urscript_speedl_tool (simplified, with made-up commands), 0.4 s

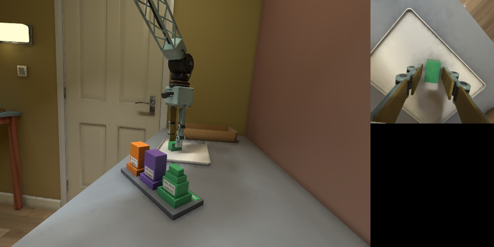R -29 200 781, 0 100 0, -54 0 84, 51. Base. Camera 252, 1 15 99, 100 -8 0

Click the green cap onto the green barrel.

speedl(in_tool([0.000, 0.000, 0.006, 0.00, 0.00, 0.00]), a=5)
rq_move(220)
set_base([0.000, 0.000, 0.000])
